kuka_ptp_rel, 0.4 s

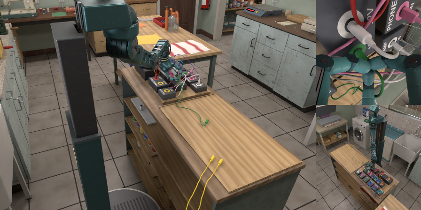R joints -48 52 45 -4 -95 87, 541 346 967, 55 -43 -71, 54 -47 70, 1, tips 0 -5 133, 9 5 137, -9 5 137. Torso joints 734. Base. Camera -186 -933 1717, 35 76 -54, 91 -40 1

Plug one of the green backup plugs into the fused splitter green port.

PTP_REL {A1 0.12, A2 0.28, A3 -0.53, A4 0.02, A5 0.24, A6 -0.10}
GRIP(0.0)
SET_thumb({thumb_x 0.0, thumb_y -2.1, thumb_z 1.4})
SET_index({index_x 3.0, index_y 2.0, index_z 2.2})
SET_middle({middle_x -1.4, middle_y 1.1, middle_z 1.6})
